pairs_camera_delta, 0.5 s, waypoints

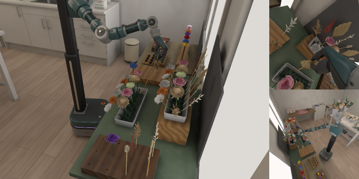R 143 -197 1294, -33 88 34, 93 37 -7, 0, tips 15 39 124, 24 53 125, 6 54 125, -9 40 59, -20 38 56. Base. Camera 893, 3 -81 -59

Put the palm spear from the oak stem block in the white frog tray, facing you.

position x=-2 y=+1 z=+1 rotation rx=+0.1 ry=-0.3 rz=+0.0 thumb thumb_x=+1 thumb_y=+11 thumb_z=-4 index index_x=-1 index_y=-6 index_z=-2 middle middle_x=+0 middle_y=-4 middle_z=-2 ring ring_x=+0 ring_y=+0 ring_z=-1 little little_x=+0 little_y=+1 little_z=+0 | base forward=+0 left=+0 turn_left=+0.0
